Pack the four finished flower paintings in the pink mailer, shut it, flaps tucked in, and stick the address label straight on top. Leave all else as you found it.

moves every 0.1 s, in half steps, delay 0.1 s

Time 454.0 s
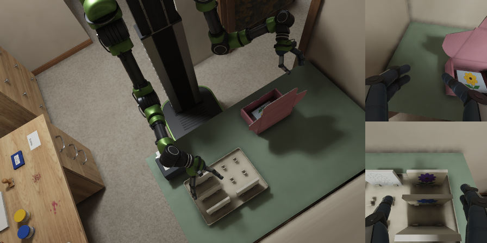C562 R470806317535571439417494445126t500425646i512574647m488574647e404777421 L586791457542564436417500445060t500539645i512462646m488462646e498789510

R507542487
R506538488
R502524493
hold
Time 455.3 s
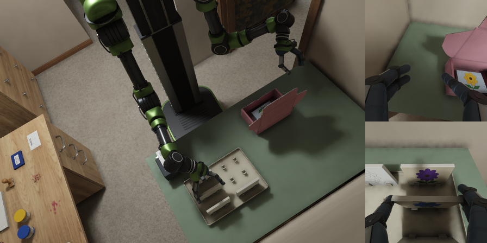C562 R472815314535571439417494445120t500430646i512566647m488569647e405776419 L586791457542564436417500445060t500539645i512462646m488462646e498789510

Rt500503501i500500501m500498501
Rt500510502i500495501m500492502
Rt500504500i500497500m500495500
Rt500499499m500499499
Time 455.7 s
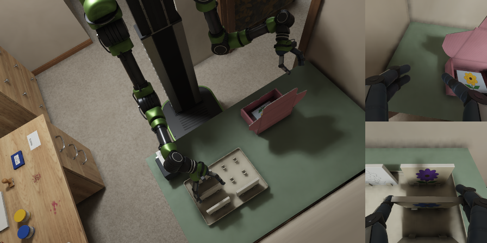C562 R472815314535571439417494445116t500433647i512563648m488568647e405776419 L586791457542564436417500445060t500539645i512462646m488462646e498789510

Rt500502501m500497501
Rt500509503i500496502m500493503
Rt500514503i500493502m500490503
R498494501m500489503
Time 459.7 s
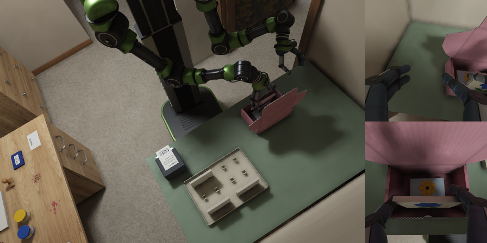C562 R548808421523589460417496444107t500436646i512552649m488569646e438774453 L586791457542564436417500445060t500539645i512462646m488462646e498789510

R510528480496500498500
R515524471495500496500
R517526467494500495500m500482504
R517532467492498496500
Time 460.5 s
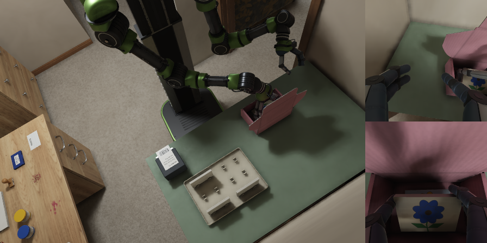C562 R553820412526585454417495445107t500437646i512552649m488569646e441771450 L586791457542564436417500445060t500539645i512462646m488462646e498789510

R505540486
R501528492
hold
hold
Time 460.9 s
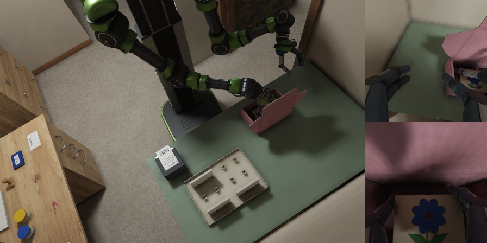C562 R555826409527584453417495445107t500436646i512552649m488569646e442770449 L586791457542564436417500445060t500539645i512462646m488462646e498789510

hold
Rt500507502m500486503
Rt500502500m500495501
R498496501t500499500i500501500m500501500
Rt500498500i500503500m500502500
Rt500497500i500504500m500503500
Rt500496501i500505501m500503501
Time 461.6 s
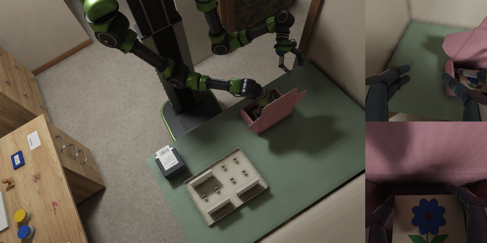C562 R555826409527584453417495445112t500433646i512554649m488572646e442770449 L586791457542564436417500445060t500539645i512462646m488462646e498789510

Rt500493500i500516500
Rt500494500i500516499
Rt500495499i500513497
Ri500507498
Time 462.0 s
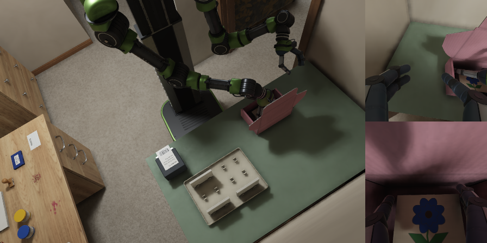C562 R555826409527584453417495445126t500426646i512570648m488574647e442770449 L586791457542564436417500445060t500539645i512462646m488462646e498789510

hold
Ri500502499
R497494502
R494478505
R492456509i500501500
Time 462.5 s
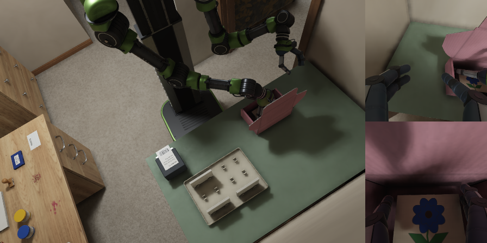C562 R555825409527584453417495445126t500425646i512573647m488574647e442770450 L586791457542564436417500445060t500539645i512462646m488462646e498789510

R490432513499500498500i500501500
R482414516496500498500
R450408514495500496500
R411414506492500496500
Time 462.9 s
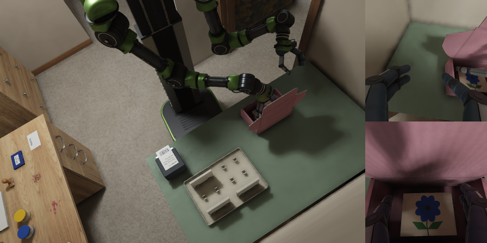C562 R553813411528583452417495444126t500425646i512574647m488574647e438773452 L586791457542564436417500445060t500539645i512462646m488462646e498789510

R377436481491500495500
R359460455489500496500
R357482426489500496500
R362492410492500496500
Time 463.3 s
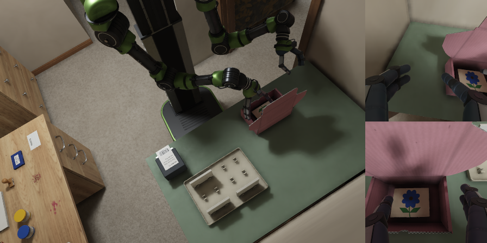C562 R532803407531579447417495444126t500425646i512574647m488574647e419783453 L586791457542564436417500445060t500539645i512462646m488462646e498789510

R372496397493500498500
R380496388493502498500
R390496380493502498500
R395498374493502498500
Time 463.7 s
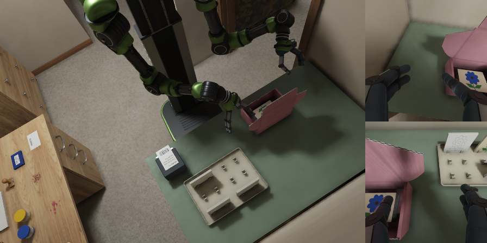C562 R510802388533576444417495444126t500425646i512574647m488574647e406787452 L586791457542564436417500445060t500539645i512462646m488462646e498789510

R403496368493500498500
R410498364
R421496359496500498500
R429496355495502496500
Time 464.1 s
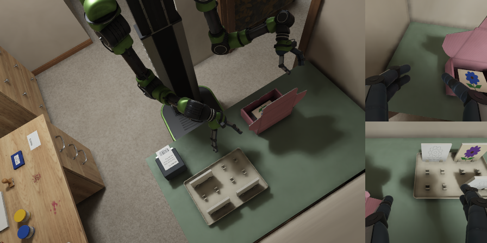C562 R493801364534574442417494444126t500425646i512574647m488574647e403786445 L586791457542564436417500445060t500539645i512462646m488462646e498789510

R438494351
R445494348496502498500
R456496345496500498500
R463498344496500498500
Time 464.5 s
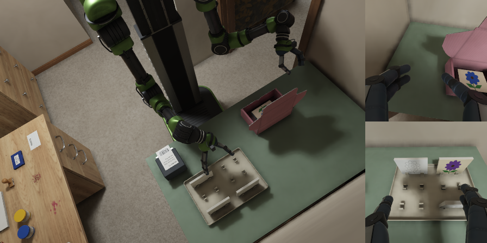C562 R482801337535572440417495445126t500425646i512574647m488574647e406781430 L586791457542564436417500445060t500539645i512462646m488462646e498789510

R475500350
R484502361
R496508390
R499512420
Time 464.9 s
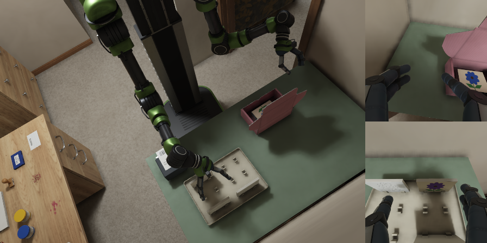C562 R478802310536571439417495445126t500425646i512574647m488574647e409769411 L586791456542564436417500445060t500539645i512462646m488462646e498789510

R503510458
hold
hold
hold
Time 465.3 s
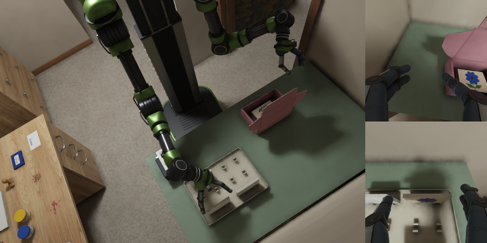C562 R479803302536571439417494445126t500425646i512574647m488574647e411765406 L586791456542564436417500445060t500539645i512462646m488462646e498789510

hold
hold
hold
R502512496
R503526490498500501500
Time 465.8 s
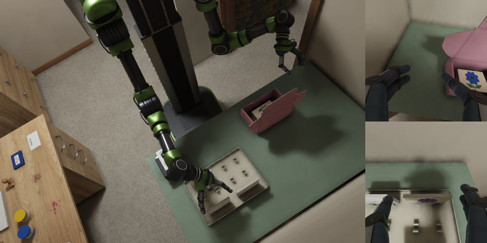C562 R479803302535571439417494445126t500425646i512574647m488574647e411765406 L586791456542564436417500445060t500539645i512462646m488462646e498789510

R505538486
R506542485
R507540487
R506536488
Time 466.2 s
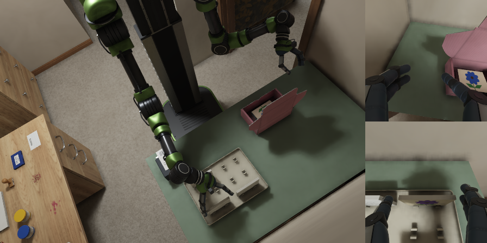C562 R480810299535571439417494445126t500425646i512574647m488574647e413761403 L586791457542564436417500445060t500539645i512462646m488462646e498789510

R502522493
hold
hold
hold
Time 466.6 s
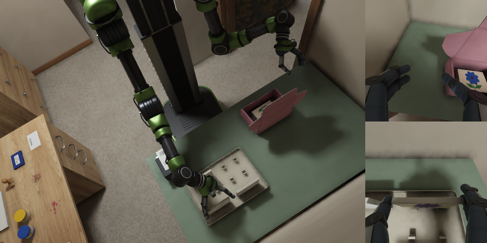C562 R481814298535571439417493445126t500425646i512574647m488574647e413759401 L586791457542564436417500445060t500539645i512462646m488462646e498789510

Rt500504500i500496500m500496500
Rt500512500i500488500m500488500
Rt500503501i500498500m500498500
Rt500507502i500496501m500496501
Rt500510503i500495502m500492503
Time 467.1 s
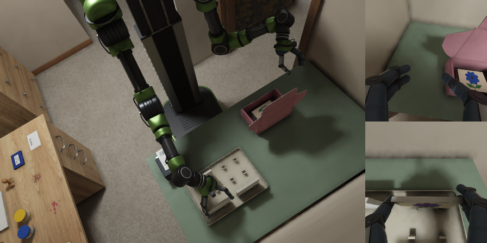C562 R481815298535571439417493445120t500431646i512567647m488569647e413759401 L586791456542564436417500445060t500539645i512462646m488462646e498789510

Rt500514503i500489503m500488503
R498494501i500491502
R498478501m500487503
R498458504i500497500m500486503
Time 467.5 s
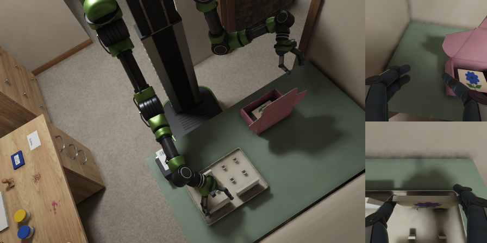C562 R481814298535571439417494445111t500436647i512559650m488569647e413759401 L586791457542564436417500445060t500539645i512462646m488462646e498789510

R499438518
R502424542
R506416576
R509412607
